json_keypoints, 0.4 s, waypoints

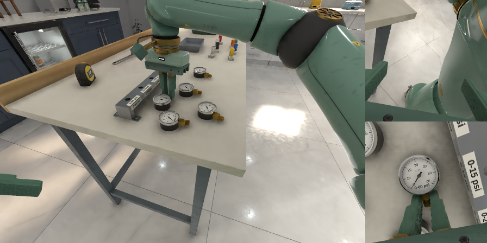R 644 -177 22, -4 4 -100, 80 60 -1, 13. L 386 112 77, -30 -84 -46, -95 21 24, 110. Camera 277 -38 253, 67 -34 -66, -45 -89 0
{"right": {"points": [649.5, -182.6, 142.2, 631.2, -187.4, 22.5, 657.7, -167.4, 22.3]}, "left": {"points": [422.2, 212.1, 132.1, 324.4, 125.6, 92.5, 447.7, 97.9, 61.9]}}

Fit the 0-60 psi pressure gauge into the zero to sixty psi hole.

{"right": {"points": [648.1, -182.4, 149.5, 636.6, -183.2, 29.6, 652.5, -171.0, 29.7]}, "left": {"points": [422.3, 211.6, 132.6, 324.2, 125.5, 93.0, 447.4, 97.3, 62.4]}}
